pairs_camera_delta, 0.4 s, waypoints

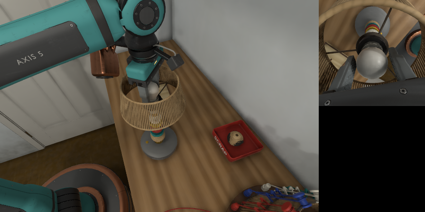R -24 -40 480, 8 64 77, -39 73 -57, 56. Camera 1441, -7 -65 -76

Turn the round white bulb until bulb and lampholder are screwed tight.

position x=+0 y=+0 z=+0 rotation rx=-3.2 ry=-24.0 rz=-27.9
